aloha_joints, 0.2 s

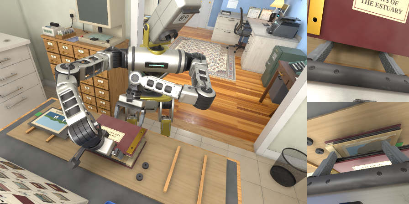R joints 96 31 -102 60 -61 100 -126, 496 -200 82, -39 17 -91, -41 -91 0, 110. L joints 85 -4 -86 107 -119 94 84, 342 -131 82, 39 -17 -90, -41 -91 0, 110. Torso joints 374. Base. Camera 912 -96 626, -80 10 -59, 6 99 9
[1.475, -0.077, -1.494, 1.866, -2.079, 1.647, 1.469, 1.00, 1.678, 0.536, -1.775, 1.055, -1.066, 1.749, -2.195, 1.00, 0.374, 0.000, 0.000, 0.000]

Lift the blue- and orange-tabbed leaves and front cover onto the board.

[1.480, -0.076, -1.492, 1.864, -2.087, 1.645, 1.466, 1.00, 1.678, 0.536, -1.772, 1.059, -1.056, 1.757, -2.194, 1.00, 0.374, 0.000, 0.000, 0.000]
